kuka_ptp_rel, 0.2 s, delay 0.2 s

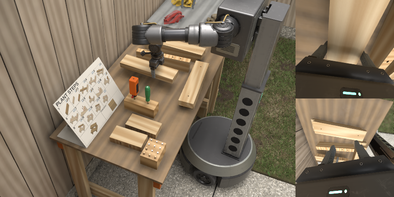R joints 119 42 -112 123 -68 18 55, 450 -242 339, 0 13 -99, -90 -44 -6, 60. L joints 86 25 -120 107 -55 -10 -10, 451 170 89, -1 -9 -100, 3 -100 9, 89. Torso joints 803. Base. Camera -242 1530 1338, 35 -62 -70, -87 -49 0

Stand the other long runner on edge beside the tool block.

R: PTP_REL {A1 -1.30, A2 -0.09, A3 2.10, A4 -2.51, A5 5.15, A6 1.65, A7 -11.79}
L: PTP_REL {A1 2.74, A2 2.61, A3 3.75, A4 2.78, A5 3.83, A6 4.23, A7 0.63}
L: GRIP(72.8)
SET_torso({t1 0.9})
